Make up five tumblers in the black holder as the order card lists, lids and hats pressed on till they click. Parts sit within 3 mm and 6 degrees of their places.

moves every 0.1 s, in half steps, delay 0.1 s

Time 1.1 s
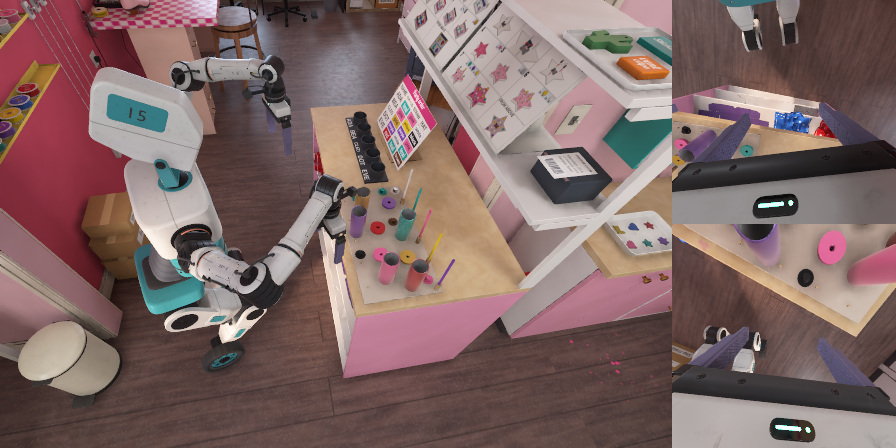C552 R504727402500600500550500413128e467674338 L460695490500600500450500587128e389646507

hold
R500496500 L500496500
R500488500e500488500 L500488500e500488500
R500478500e500476500 L500478500e500476500
R500468500e500466500 L500468500e500466502
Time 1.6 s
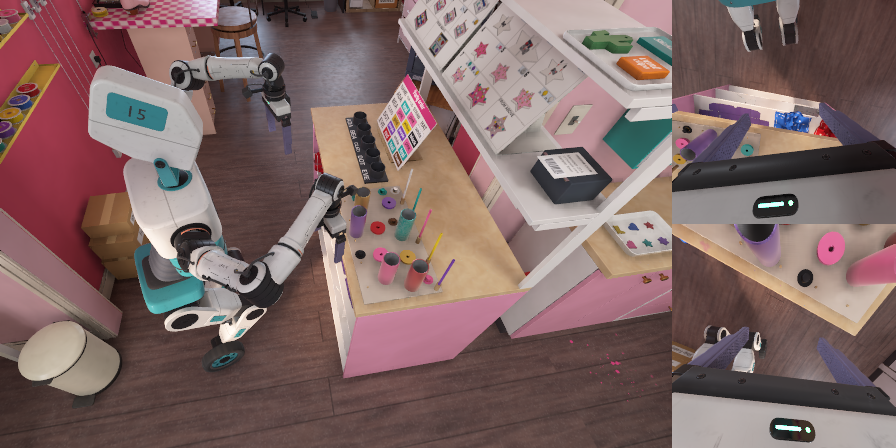C552 R504724402500600500550500413128e467673338 L460693490500600500450500587128e389645506

R500458500e500460500 L500460500e500460500
R500450500e500456502 L500450500e500458498
R500448500e500456502 L500448500e503460496
R500454500e500458502 L500456500e500460498
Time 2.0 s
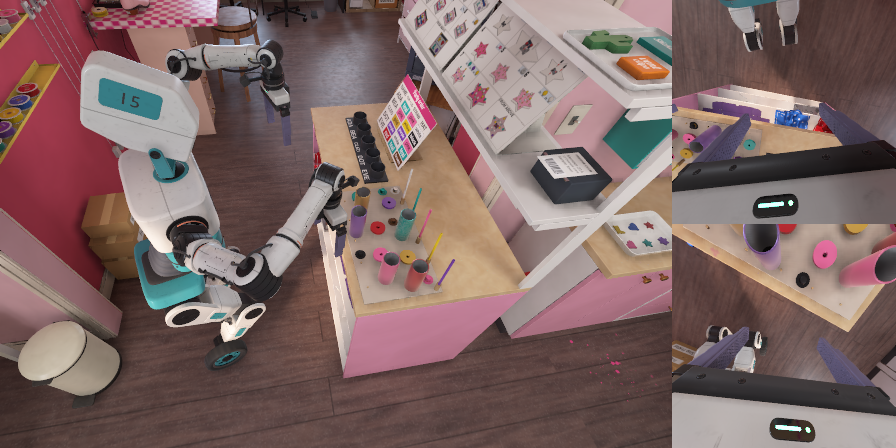C552 R504715402500600500550500413128e467664339 L460683490500600500450500587128e389637506

R500464500e500462500 L500464500e500460500
R500464500e500462500 L500462500e500460500
R500460500e500460500 L500460500e500460500
R500462500e500460500 L500462500e500460502
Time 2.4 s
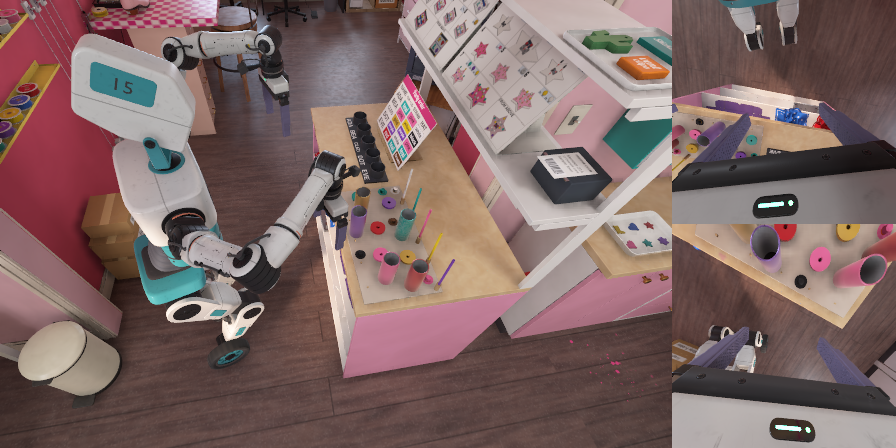C552 R504705402500600500550500413128e467655339 L460674490500600500450500587128e389628506

R500462500e500460500 L500462500e500460502
R500460500e500460500 L500460500e500460500
R500458500e500460500 L500458500e500460498
R500458500e500460500 L500460500e500460500
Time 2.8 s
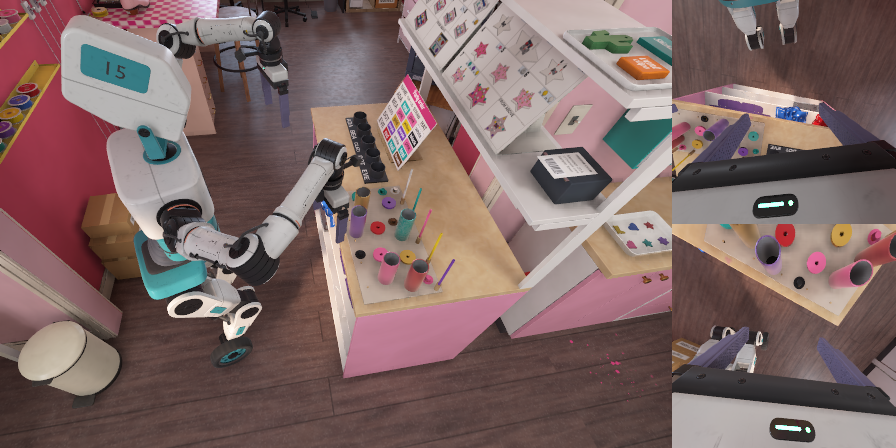C552 R504696402500600500550500413128e467646339 L460665490500600500450500587128e389619506

R500460500e500460500 L500462500e500460500
R500464500e500462500 L500464500e500460500
R500464500e500462500 L500462500e500460500
R500462500e500460500 L500460500e500460500
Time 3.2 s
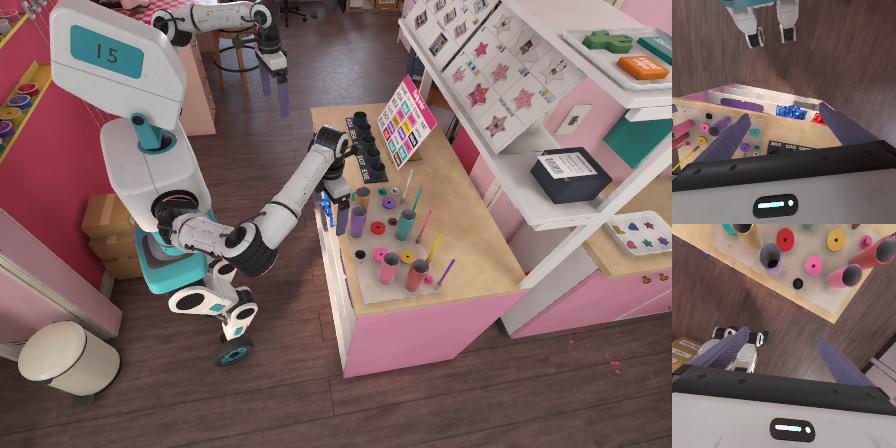C552 R504688402500600500550500413128e467637339 L460657490500600500450500587128e389610506

R500460500e500460500 L500458500e500460500
R500462500e500462500 L500462500e500460502
R500472500e500464498 L500472500e499460504
R500484500e500474498 L500484500e499472504
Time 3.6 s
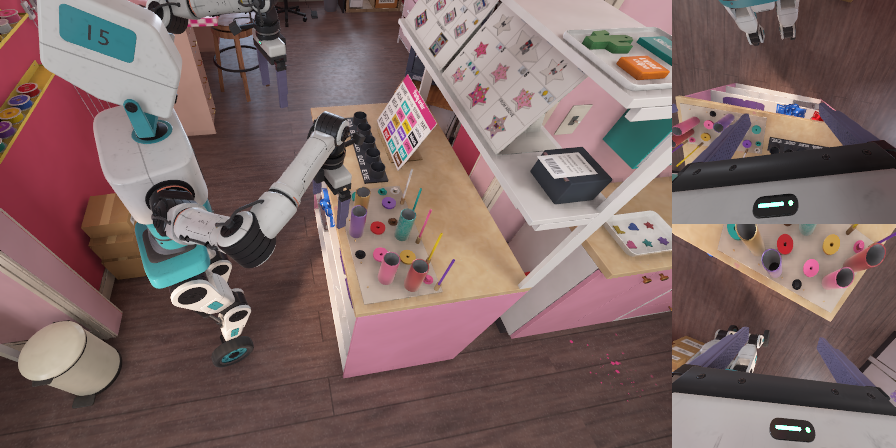C552 R504679402500600500550500413128e467628339 L460648490500600500450500587128e389601506

hold
hold
hold
hold
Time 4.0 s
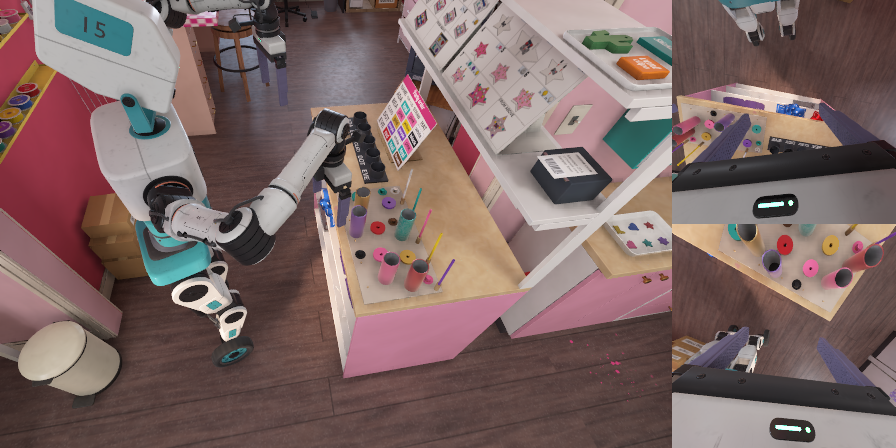C552 R504678402500600500550500413128e467625338 L460647490500600500450500587128e389598507

hold
R500498500
R498500500502500500500
R495502503505498503500
R491506504509498506500e505524487
R485510503513496507500e507538477
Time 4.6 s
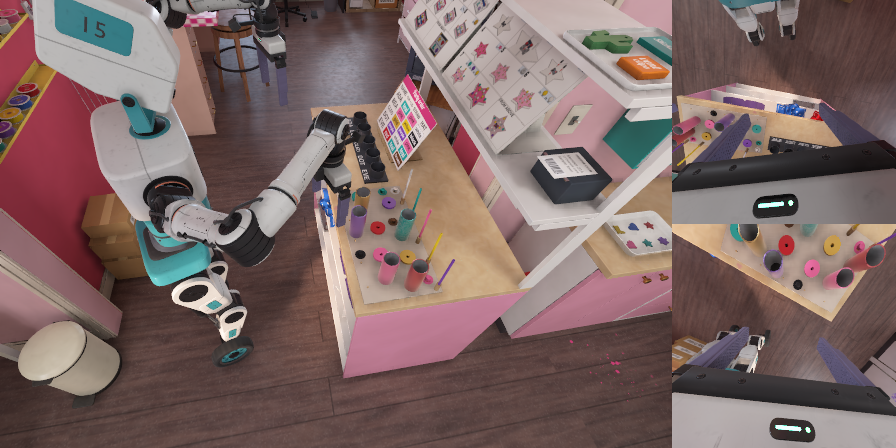C552 R504678402499600502550502413128e467626338 L460647490500600500450500587128e389598507

R481512502517496508500e502546470
R478510499521498508500e497552465
R477508493525498509500e492564458
R477506485527500510500e483570452
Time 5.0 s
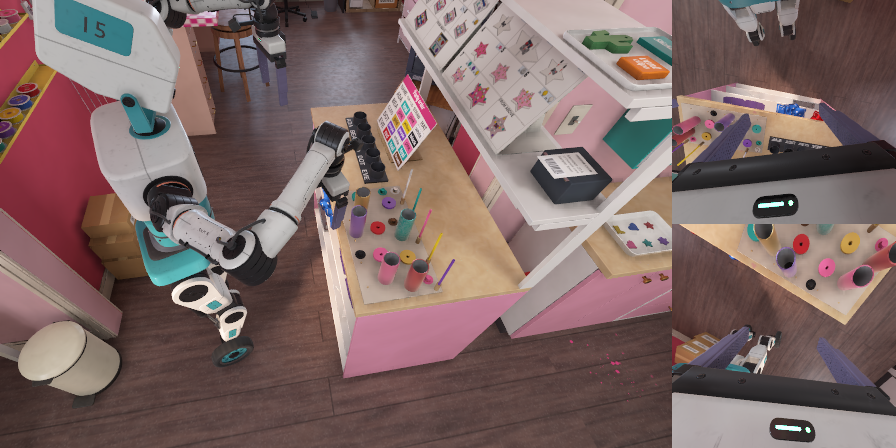C552 R500680403493599514552516416128e467636331 L460647490500600500450500587128e389598507

R477504475527504508500e474574450
R479498465527508506500e462574447
R479496453526512501500
R480496441523514499500
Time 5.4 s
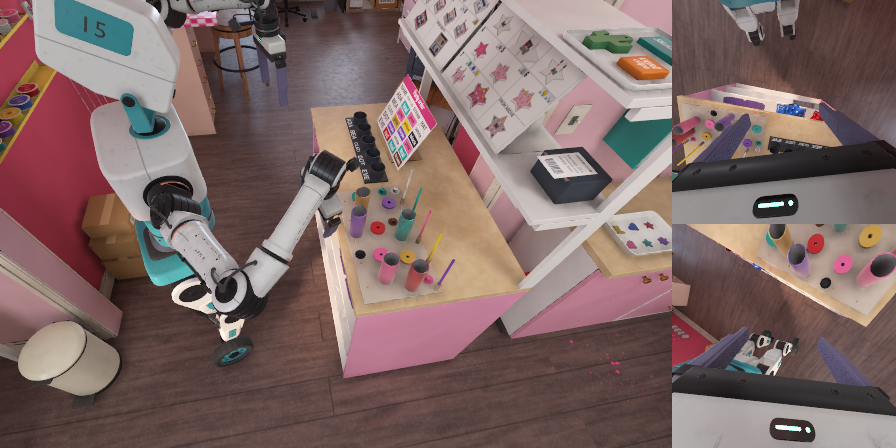C552 R495681397489593535548536420128e462652320 L460647490500600500450500587128e389598507

R478492430519518498500e425554450 Le500500500
R477492424515520495500e417544454
R474492419508522491500e408530459 L500500500
R470488418504524491500e405520466
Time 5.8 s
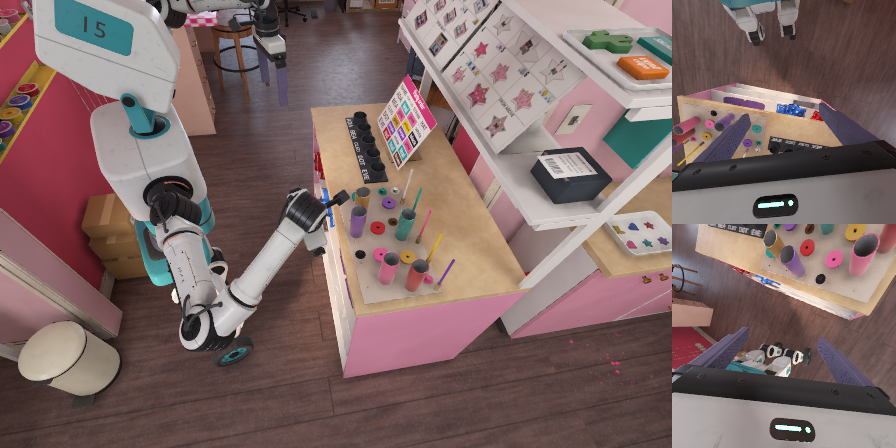C552 R490680382497586550538547421128e444664308 L460647490500600500450500587128e389598507

R467486422498524491500e406508472
R466486426494524491500e412498482
R467486434492522490500e420492490
R467484442489518492500e430486494
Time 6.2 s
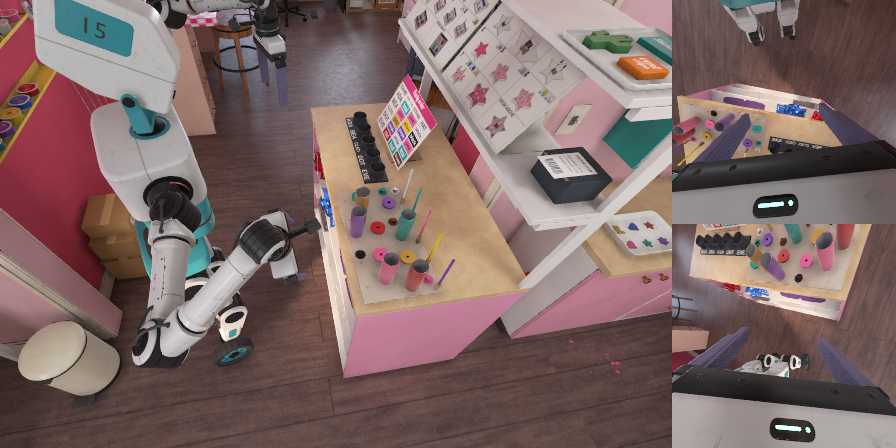C552 R483677364514586549526545415128e423667302 L460647490500600500450500587128e389598507

R471486451489516494500e439482498
R477488463491514494500e451486500 Le500504498
R481490474493510496500e463488501
R487492485494506499500e480494500
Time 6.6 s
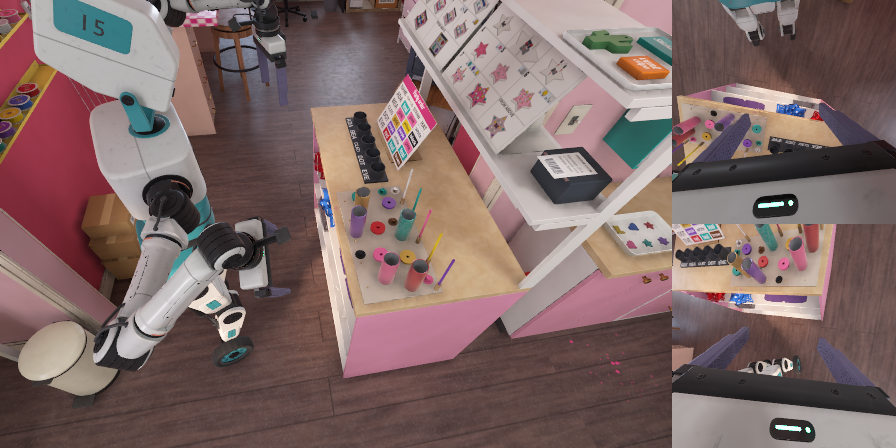C552 R477674353526588540517537409128e409664301 L460647490500600500450500587128e389597507

R495496493e492494500
hold
hold
hold
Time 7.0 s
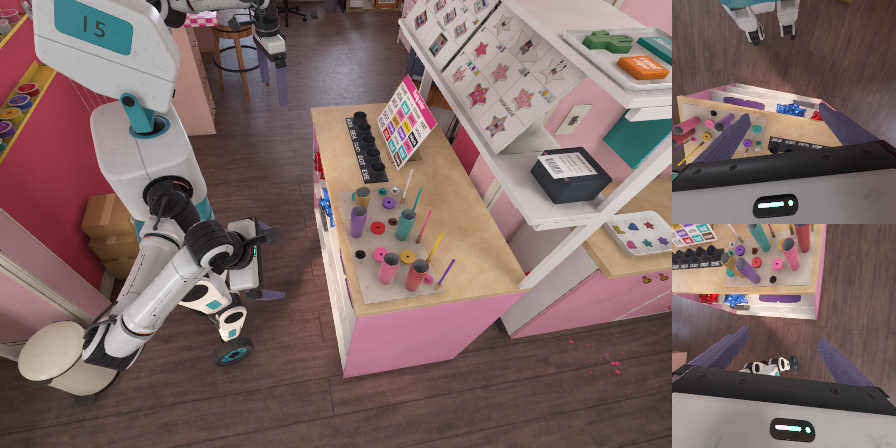C552 R475673351528589537515534407128e406662301 L460647490500600500450500587128e389597507

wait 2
L500502500500498500500
L500506500502494500500
L502508500502490500500e505506503
L502512500502486502500e509510508
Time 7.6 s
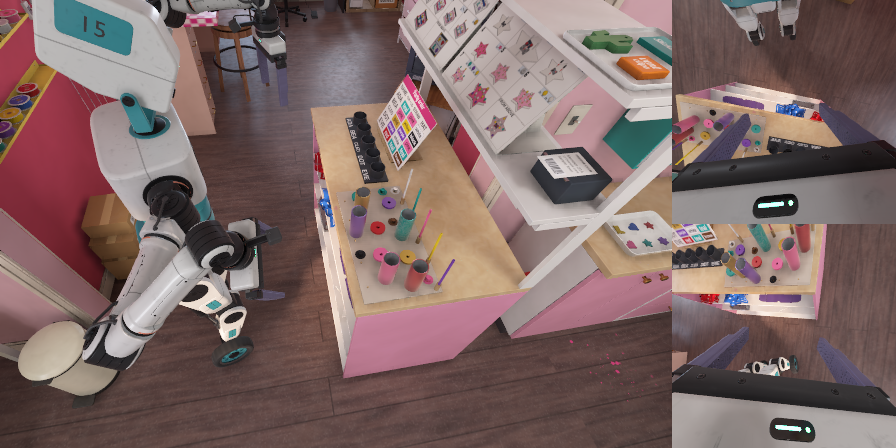C552 R475673351527589537515534407128e406662301 L460647490500600501448500586128e389597507

L502516502502480502500e508510510
L502518502504476501500e508508510
L502522502506474501500e510510512
L504524503506472501500e512512513
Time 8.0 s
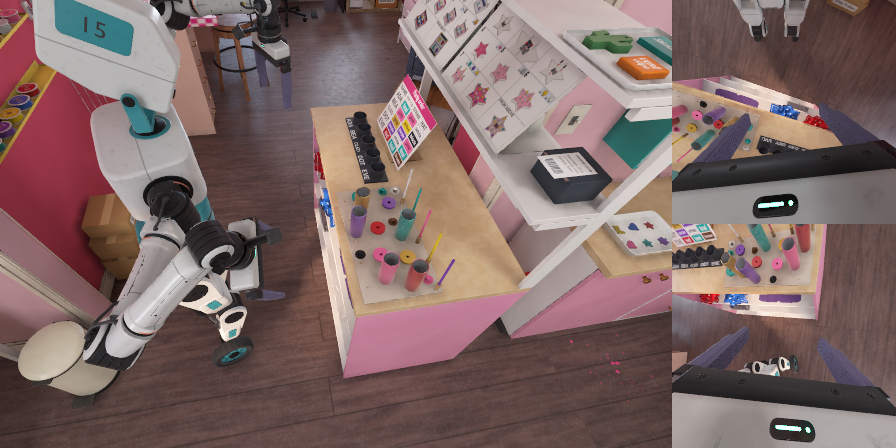C552 R475673351527589537515534407128e406663301 L460651490499600502436497577128e390599509

L505526503504468499500e513516515
L504528501504464499500e513518517
L504528501507460497500e515518517
L506528501507458495500e515518517
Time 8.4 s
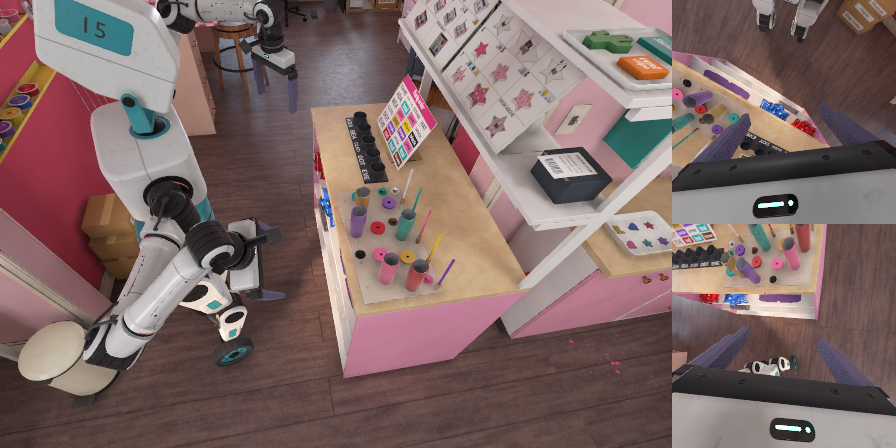C552 R475673351527589537515534407128e406663301 L461657491498600506419494559128e393603512

L508530500506456493500e514520519
L510528500506454493500e516524520
L510526500506450491500e516526520
L513526498505448487500e514526521
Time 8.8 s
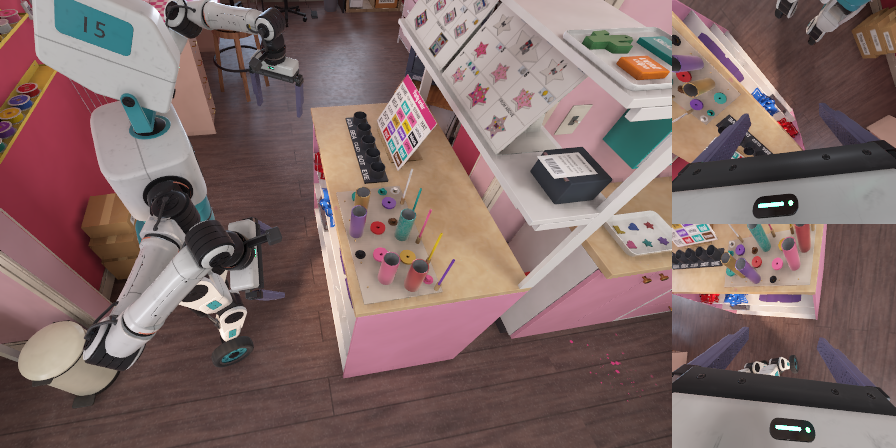C552 R475673351527589537515534407128e406663301 L463663491499599511404496528128e397607516

L515526497503448484500e514526521
L515524495501448484500e514528521
L515520495500448482500e514530521
L517518495498446481500e512530521
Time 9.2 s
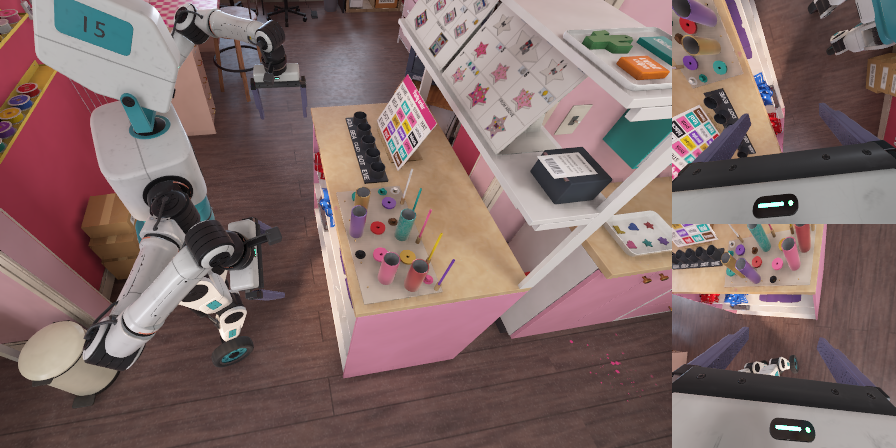C552 R475673351527589537515534407128e406662301 L466669490505599514401507488128e400613520

L519516496496444479500e512530519
L520512494492446478500e510532520
L520508492491446476500e508532520
L520506494489446475500e509530518
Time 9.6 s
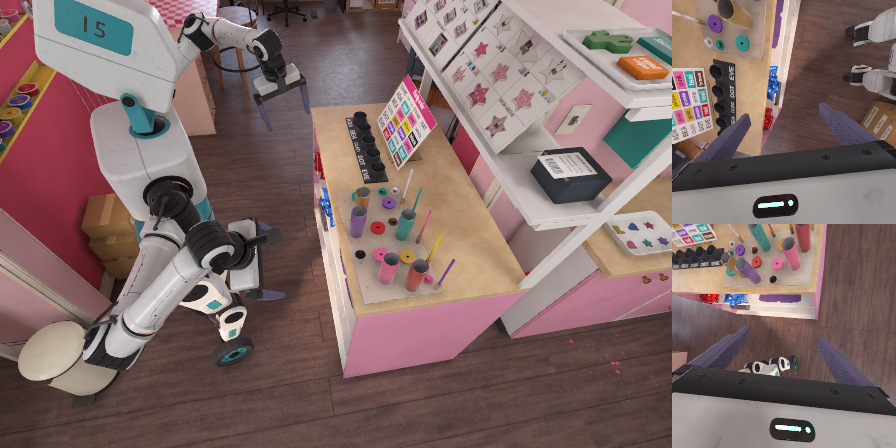C552 R475673351527589537515534407128e406663301 L470672489515598515417521448128e402620525

L522504494486448477500e509530518
L522502494484450476500e507530518
L520498494484452478500e505528515
L519496496482454478500e505528513
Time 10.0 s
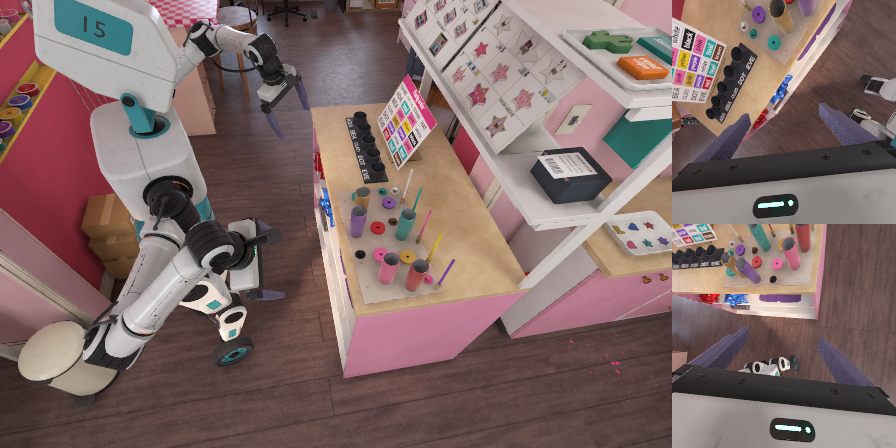C552 R475673351527589537515534407128e406662301 L475673488527595514449527418128e404627529

L519494498482456478500e503526515
L517494497482460480500e503526513
L515494497481464482500e502522511
L513494498483466484500e502520509
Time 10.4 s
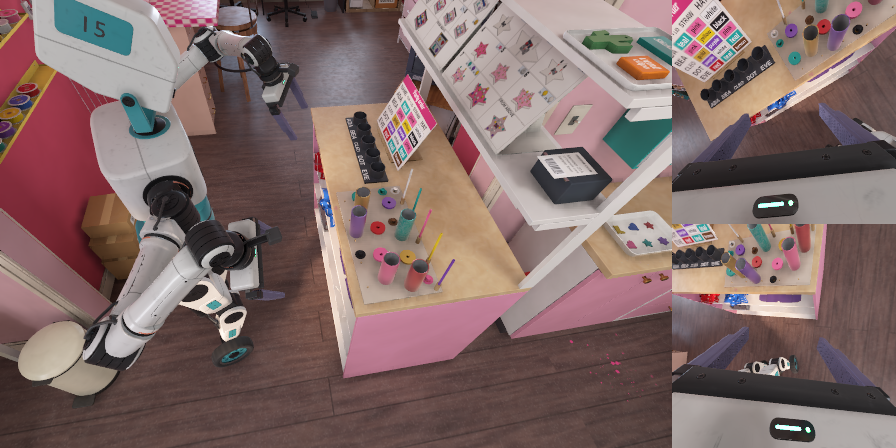C552 R475673351527589537515534407128e406662301 L479672487538592512484520403128e405633532

L512492500484470487500e500516508
L510492500484474489500e500516508
L508492500486480489500e501514506
L506494501489484492500e501510504
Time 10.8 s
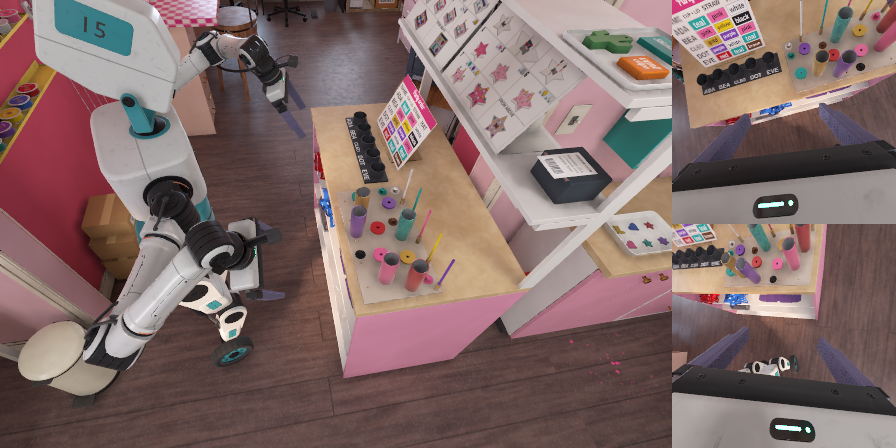C552 R475673351527589537515534407128e406663301 L482670487545589510509507401128e405637534

L506496501493488494500
L504498499497492495500
L502500498498496498500
L500500500
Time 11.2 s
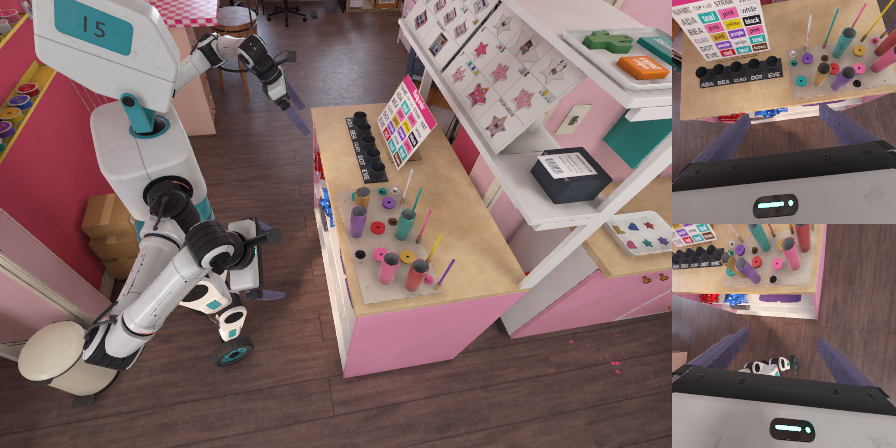C552 R475673351527589537515534407128e406662301 L483669487549587510519500402128e405638534

hold
hold
hold
B500500496
B499500489
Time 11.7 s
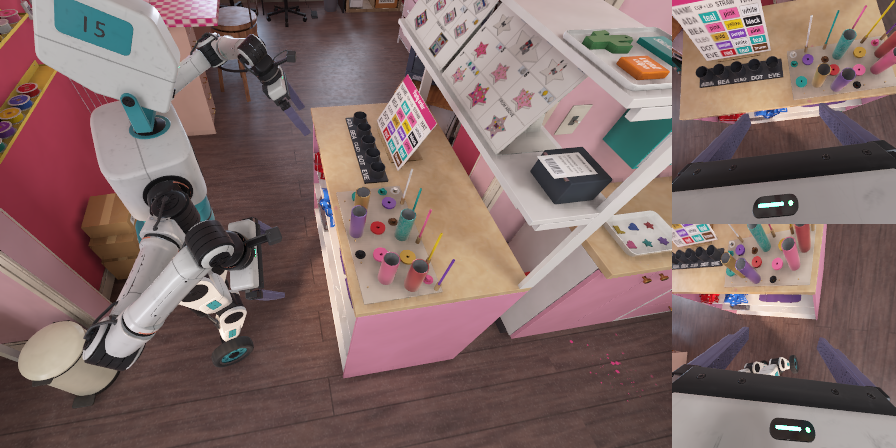C552 R475673351527589537515534407128e406662301 L483669487549587510519500402128e405638534

B498500481
B498500473
R498500498 L500498498 B498500464
B497500457
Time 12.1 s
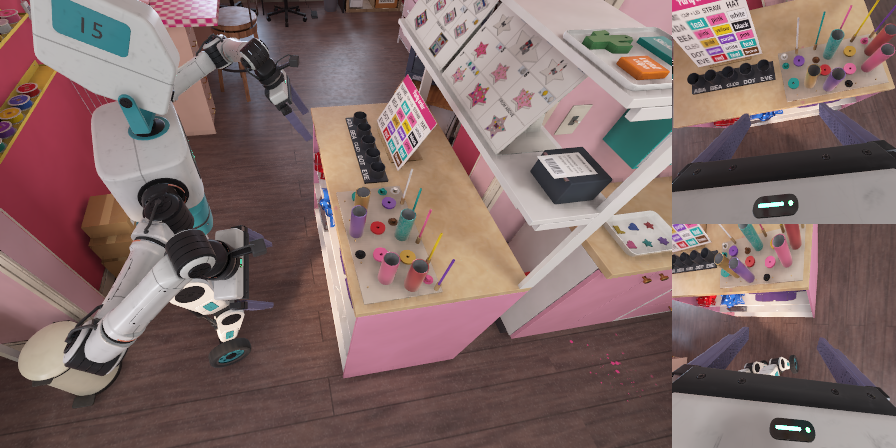C552 R469673343530589535508534406128e399662299 L486669479550587506513500401128e411638532

L500500498 B496500451
B495500444
R498500500 L500500498 B495500438
B495501433
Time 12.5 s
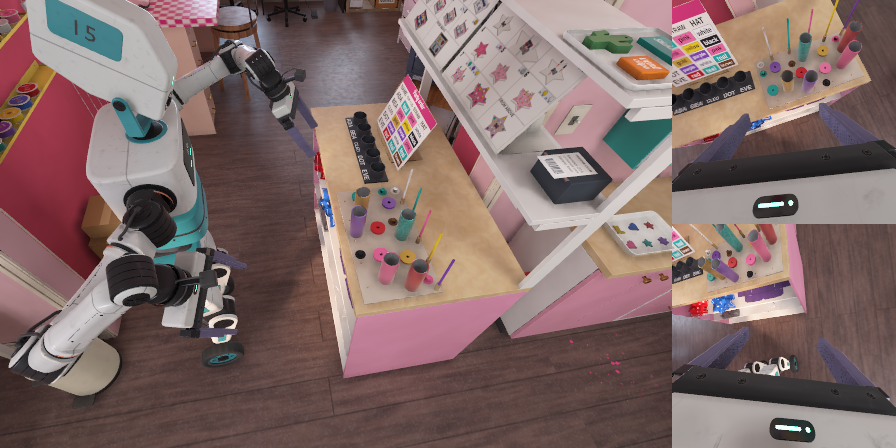C552 R453673328535589530493534406128e378663296 L492669458550587498496500400128e425638524

B495501429
R498500500 B494500426
B494500423
B494501421
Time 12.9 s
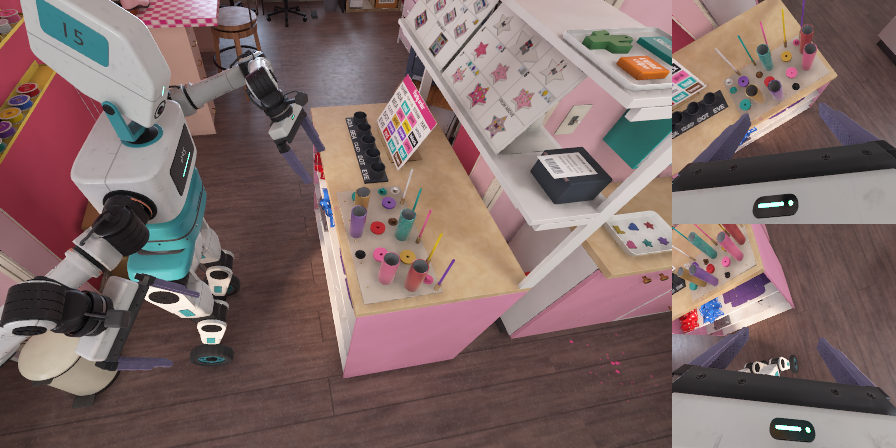C552 R427673311541589521472534410128e347663297 L494669430548587487474500403128e443638508

B494501420
B494500420
B494500421
L499500498 B494500422
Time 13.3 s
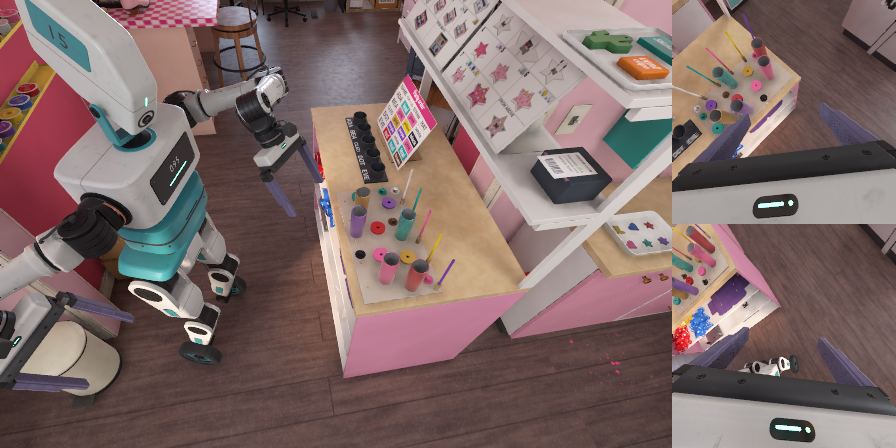C552 R394673300545589511451534420128e313663306 L489669398544587476451500413128e459638487

R500500500 B494501425
B495501428
B495500432
B495500437
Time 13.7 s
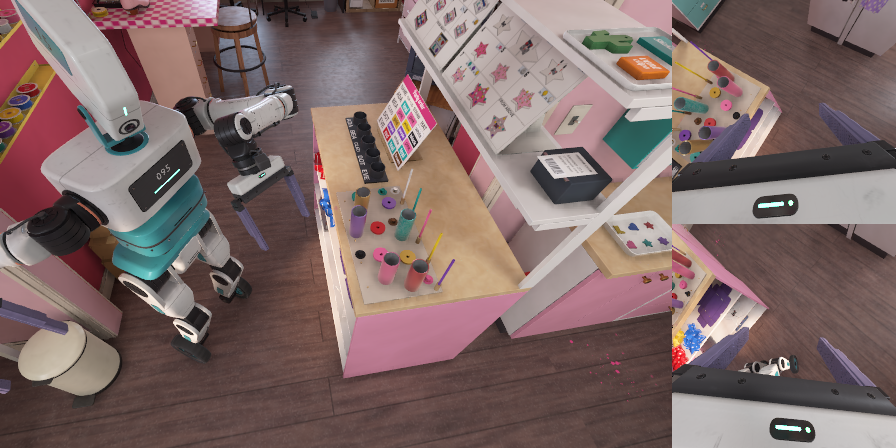C552 R362673297546589500434534433128e285663321 L477669370537587466432500426128e469638463

L500500500 B495500443
B496500449
B497500456
R503500500 B498500463
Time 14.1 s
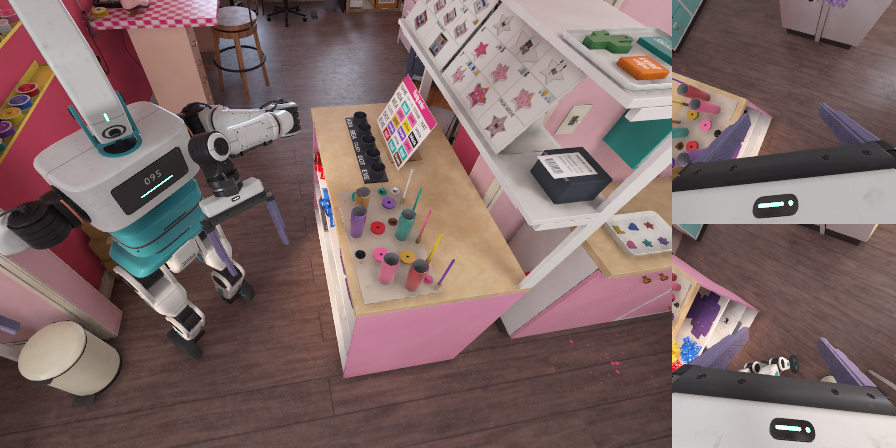C552 R339673299546589492424534446128e265663338 L464669352531587461421500439128e472638444

R503500500 L502500501 B498500471
B498500479
B499500487
R503500499 L502500501
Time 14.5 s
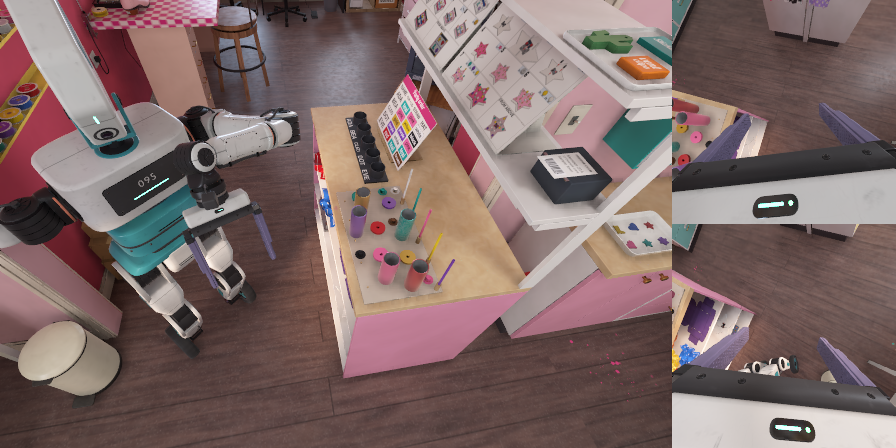C552 R328673302545589488419534452128e257663347 L457669344527587458416500446128e473638434

B505500506
B515501519
B526501533
L508504498 B536501545
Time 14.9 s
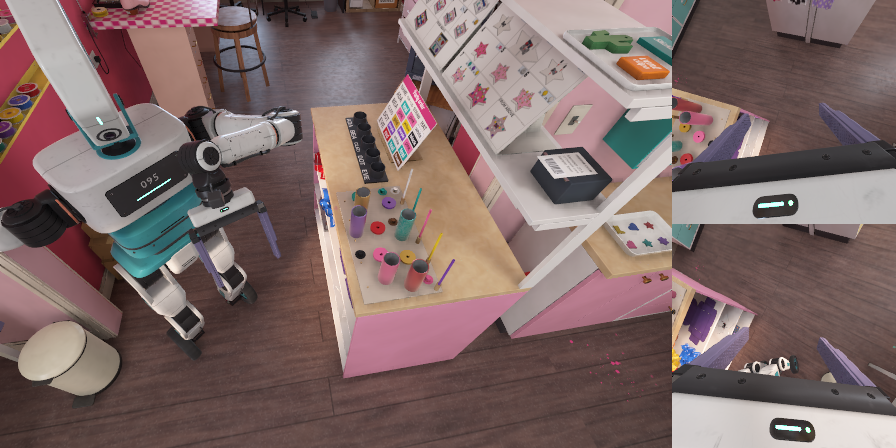C552 R335673298545588490421535449128e260663344 L463668346529586459418500443128e475638435

R507502498 B544502555
B550503563
B554504569
B557504572
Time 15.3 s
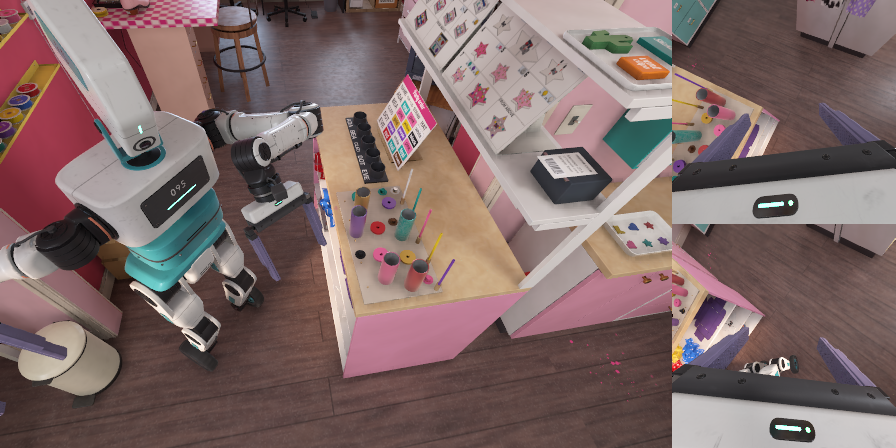C552 R376673285546589498431535436128e291662318 L493669354536587465429500429128e488638444

L501500501 B557504572
B555503570
B552503566
R498498501 B547503560
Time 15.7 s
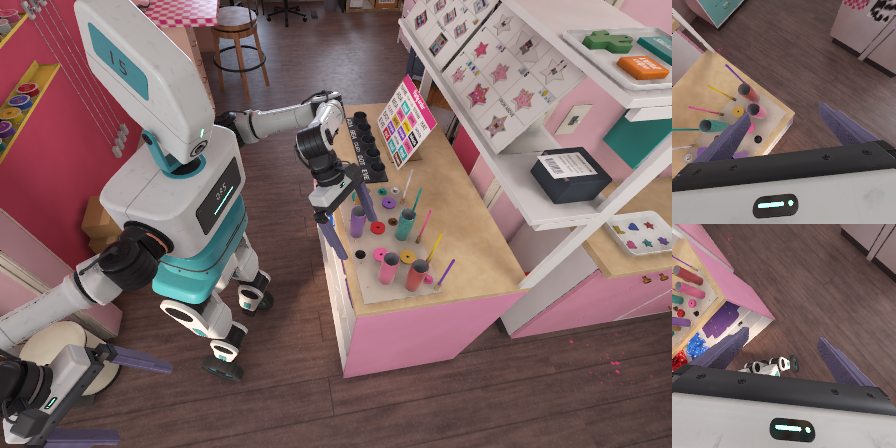C552 R429673278545589509447534422128e338662292 L527669372542587473447500415128e502638458

L498500501 B539502550
B530501539
B520501527
R493500499 L495498498 B510501513
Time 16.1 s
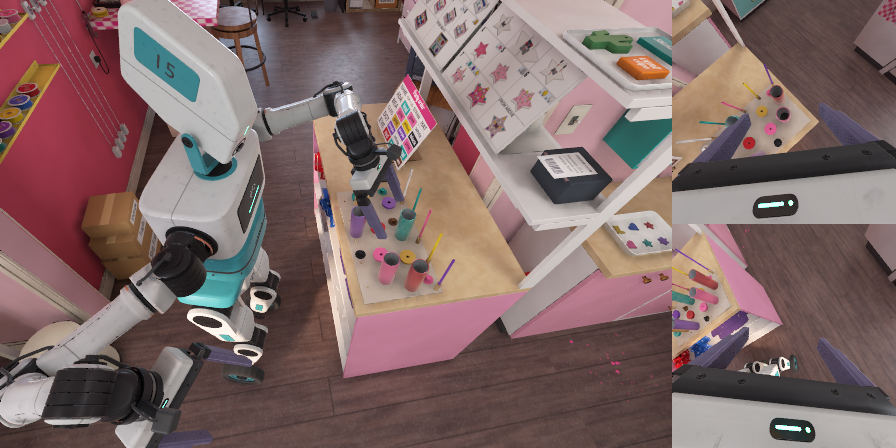C552 R463673281543589515459534416128e375662280 L547669388545587480460500409128e510638471

L497498497
hold
hold
hold
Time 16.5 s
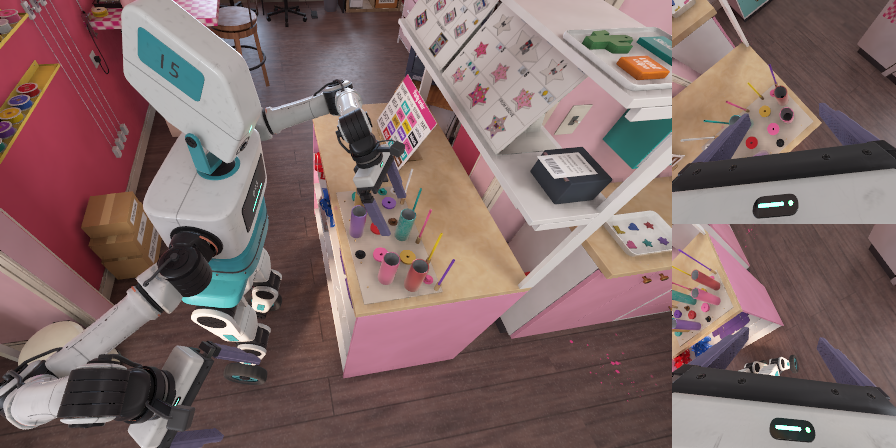C552 R464673281544589515460534415128e379662280 L548669389546587480461500408128e511638472

hold
hold
hold
E503500
E519502
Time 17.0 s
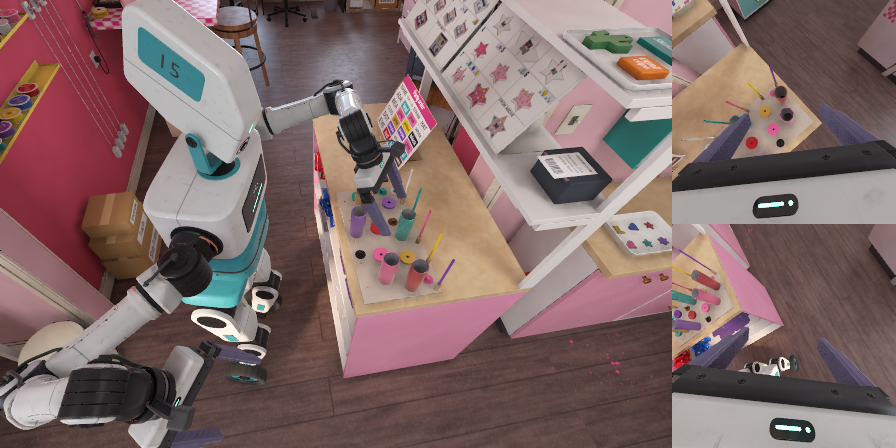C552 R465673281544589515460534415128e379663280 L548669389546587480461500408128e511638472

E548506
E582511
E610514
E627516
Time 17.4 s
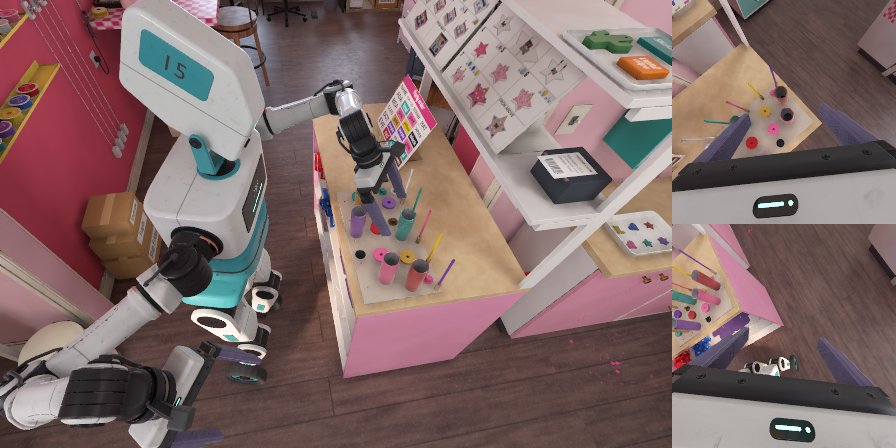C552 R465673281544589515460534415128e379663280 L548669389546587480461500408128e511638472

E630516
E618515
E592512
E557508
